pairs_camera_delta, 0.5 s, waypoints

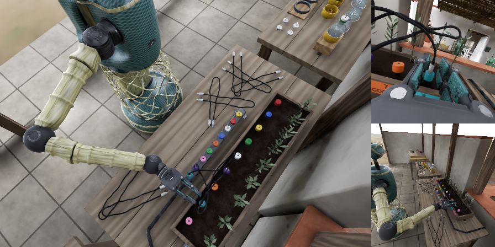R 38 301 926, 80 53 -30, -60 74 -29, 26. Camera 1100, -5 -41 -91

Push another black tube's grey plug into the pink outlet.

position x=-135 y=-56 z=+19 rotation rx=+2.2 ry=-17.5 rz=-0.3
